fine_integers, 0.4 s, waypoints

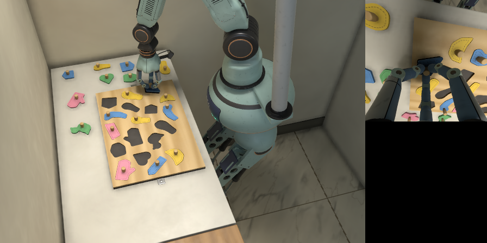R 273 -125 42, 0 1 -100, 37 93 1, 8, tips 0 -12 146, 11 6 146, -10 6 146. Base. Camera 462 1026 1103, -18 -65 -74, -96 27 0
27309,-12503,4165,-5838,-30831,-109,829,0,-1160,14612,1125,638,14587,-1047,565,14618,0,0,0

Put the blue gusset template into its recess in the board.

27419,-12627,4005,-6097,-30777,-11,0,0,-148,14118,-194,-33,13796,186,-201,13906,-2,-1,0
